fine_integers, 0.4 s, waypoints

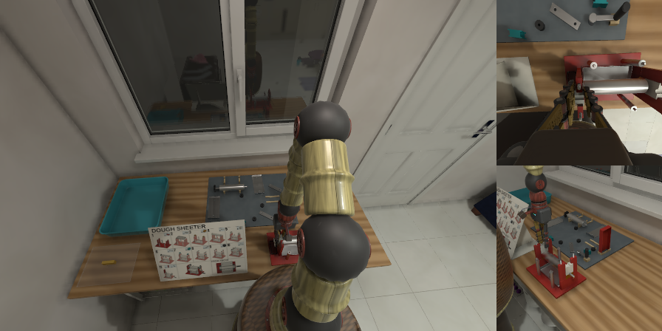R 331 -169 143, 0 0 -100, -37 -93 0, 18. Base. Camera 47 151 1089, 60 -31 -74, -46 -89 0
33058,-16909,14255,-30830,5967,41,1828,0,0,0

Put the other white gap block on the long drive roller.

33015,-17018,12927,-30820,5985,6,0,-20,9,1
